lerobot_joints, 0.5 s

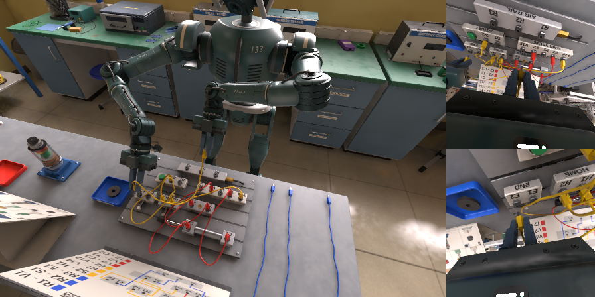R joints 70 53 -85 105 39 -60 65, 574 -243 90, 66 0 -76, 0 100 0, 13. L joints 101 5 -106 116 56 -87 116, 417 -39 163, 65 0 -76, 0 100 0, 13. Torso joints 386. Base. Camera 860 141 710, -65 -17 -74, -27 96 1
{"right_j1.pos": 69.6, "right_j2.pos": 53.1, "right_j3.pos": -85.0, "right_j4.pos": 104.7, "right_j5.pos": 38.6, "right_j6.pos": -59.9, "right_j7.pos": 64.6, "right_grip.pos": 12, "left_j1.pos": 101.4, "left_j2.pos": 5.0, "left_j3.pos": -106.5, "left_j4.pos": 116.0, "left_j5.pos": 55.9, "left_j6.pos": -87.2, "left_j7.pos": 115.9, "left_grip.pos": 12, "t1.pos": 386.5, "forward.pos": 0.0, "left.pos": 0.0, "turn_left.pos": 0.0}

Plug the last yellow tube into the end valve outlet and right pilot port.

{"right_j1.pos": 67.9, "right_j2.pos": 52.7, "right_j3.pos": -85.3, "right_j4.pos": 103.9, "right_j5.pos": 36.6, "right_j6.pos": -58.6, "right_j7.pos": 65.6, "right_grip.pos": 0, "left_j1.pos": 101.4, "left_j2.pos": 5.0, "left_j3.pos": -106.5, "left_j4.pos": 116.0, "left_j5.pos": 55.9, "left_j6.pos": -87.2, "left_j7.pos": 115.9, "left_grip.pos": 0, "t1.pos": 386.5, "forward.pos": 0.0, "left.pos": 0.0, "turn_left.pos": 0.0}
